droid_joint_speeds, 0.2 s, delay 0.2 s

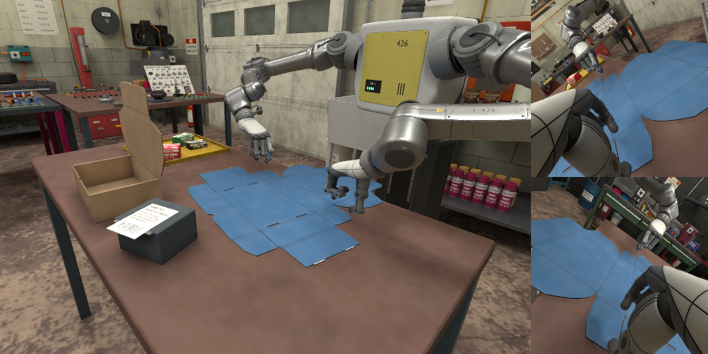R joints 41 70 -56 126 98 -46 -40, 479 -182 46, 0 14 -99, -1 99 14, 28, tips 15 20 123, 17 81 123, 6 47 80, -11 43 72. L joints 40 70 -55 126 99 -46 -41, 477 190 45, 0 -14 -99, -1 99 -14, 28, tips 15 -20 122, 17 -81 123, 6 -47 80, -11 -43 72. Torso joints 701. Base. Camera 988 640 383, -50 -78 -38, -84 54 1

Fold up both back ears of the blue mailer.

[-0.07, -0.10, -0.05, -0.11, -0.08, 0.03, -0.08, 0.73, 0.000, 0.000, 0.000, 0.000, 0.000, 0.000, 0.000, 0.000, 0.000, 0.000, 0.000, 0.000, 0.03, -0.15, -0.13, 0.03, -0.35, 0.01, 0.26, 0.73, 0.000, 0.000, 0.000, 0.000, 0.000, 0.000, 0.000, 0.000, 0.000, 0.000, 0.000, 0.000, 0.000, 0.000, 0.000, 0.00]
